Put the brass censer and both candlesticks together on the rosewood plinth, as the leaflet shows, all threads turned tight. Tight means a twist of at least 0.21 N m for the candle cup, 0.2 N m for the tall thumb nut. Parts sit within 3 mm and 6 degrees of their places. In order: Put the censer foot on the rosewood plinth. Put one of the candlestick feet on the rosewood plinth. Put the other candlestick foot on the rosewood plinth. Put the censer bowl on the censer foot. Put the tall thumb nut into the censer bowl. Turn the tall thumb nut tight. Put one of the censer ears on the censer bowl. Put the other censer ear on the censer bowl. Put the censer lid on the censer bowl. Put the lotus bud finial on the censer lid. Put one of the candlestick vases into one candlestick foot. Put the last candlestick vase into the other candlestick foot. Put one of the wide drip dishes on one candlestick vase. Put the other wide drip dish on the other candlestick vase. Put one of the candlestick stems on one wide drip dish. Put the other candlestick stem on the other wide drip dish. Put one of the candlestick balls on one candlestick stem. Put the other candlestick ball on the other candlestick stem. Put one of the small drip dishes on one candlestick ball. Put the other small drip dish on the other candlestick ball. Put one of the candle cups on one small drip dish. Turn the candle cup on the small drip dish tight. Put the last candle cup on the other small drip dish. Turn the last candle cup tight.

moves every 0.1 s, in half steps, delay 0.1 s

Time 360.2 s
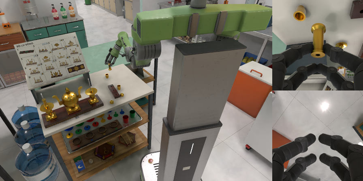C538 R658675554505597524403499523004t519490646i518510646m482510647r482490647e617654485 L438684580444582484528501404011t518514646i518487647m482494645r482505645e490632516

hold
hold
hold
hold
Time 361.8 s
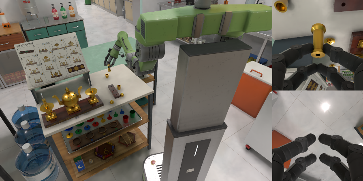C538 R660675553505597524403500523004t519490646i518510646m482510647r482490647e621654482 L435679567446582482532500405011t518514646i518487646m482494645r482505645e493638505

L460446410499486499500
L461446409497486500500
L463446407499486501500
L463448407499484501500
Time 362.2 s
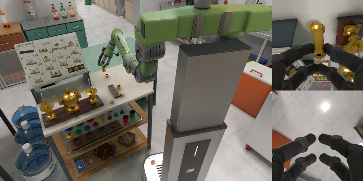C538 R659675553505597524403500523004t519490646i518510646m482510647r482490647e621654483 L428668548448582478540501408011t519515647i518488646m482494645r482505645e490640495

L461446409499484499500
L461446409499486499500
L461446409497486500500
Re501502501 L461448409497486500500e488470462
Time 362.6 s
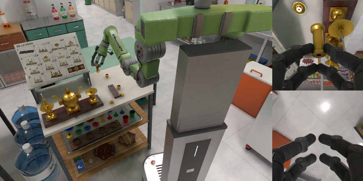C538 R660675553505597524403500523004t519490646i518510646m482510647r482490647e621654483 L421657530450583473549501413011t519515647i518488646m482494645r482505645e488637486

L461448409499488499500
L464454412500488500500
L470476425500490500500
L477500441499492501500
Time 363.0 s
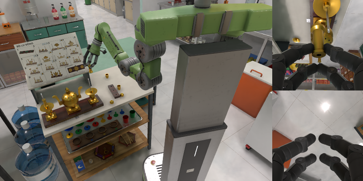C538 R660675553506597524403500523004t519490646i518510646m482510647r482490647e621654483 L414648511453583469556500417011t519515647i518488646m482494645r482505645e486632478

L486524467t500488495i500516493
L497532487
L501524499
hold
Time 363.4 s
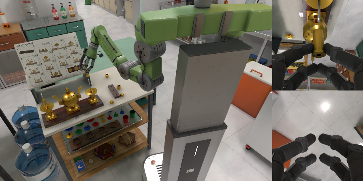C538 R659675553506597524403500523004t519490646i518510646m482510647r482490647e621654483 L410651503454582467559500419011t519514647i518488646m482494645r482505645e485636474

hold
Le502480496
hold
Le500486497
